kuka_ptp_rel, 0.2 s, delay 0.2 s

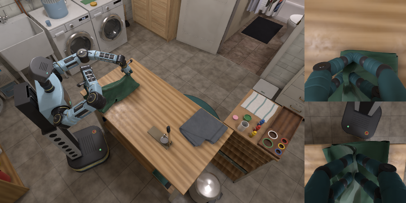R joints 118 14 -93 110 125 -87 -17, 290 19 193, -15 -4 -99, -34 94 1, 0, tips 18 -8 132, 19 8 133, -19 5 133, -19 -10 133. L joints 98 15 -106 53 -90 74 -32, 671 151 95, 29 10 -95, 33 -94 1, 0, tips 19 2 131, 19 -7 132, -19 -22 129, -19 -4 128. Torso joints 670. Base. Camera 338 -995 1334, 26 51 -82, 90 -44 1

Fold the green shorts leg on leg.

R: PTP_REL {A1 0.41, A2 1.18, A3 0.59, A4 0.12, A5 0.57, A6 -1.05, A7 -0.56}
L: PTP_REL {A1 0.41, A2 -0.12, A3 0.63, A4 0.05, A5 0.18, A6 -0.53, A7 0.38}
L: GRIP(0.4)
